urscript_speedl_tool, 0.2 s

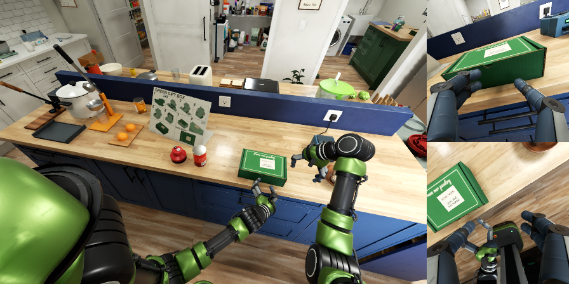R 379 597 424, 7 99 12, 77 3 -64, 79, tips 0 -49 146, 12 48 147, -12 47 147. L 249 750 449, 21 21 96, 89 36 -27, 56, tips 0 37 146, 12 -37 147, -12 -36 147. Base. Head 25 45. Camera 1718, 0 71 71, 100 0 0

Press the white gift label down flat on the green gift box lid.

speedl(in_tool([0.000, 0.000, 0.000, 0.00, 0.00, 0.00]), a=5) # right
rq_move(94) # right
set_thumb([0.000, 0.000, 0.000]) # right
set_index([0.000, 0.000, 0.000]) # right
set_middle([0.000, 0.000, 0.000]) # right
speedl(in_tool([0.020, -0.041, -0.132, 0.00, 0.00, 0.00]), a=5) # left
rq_move(94) # left
set_thumb([0.000, 0.014, 0.000]) # left
set_index([0.000, -0.012, 0.000]) # left
set_middle([0.000, -0.012, 0.000]) # left
set_base([0.000, 0.000, 0.00])
set_head([0.00, 0.00])
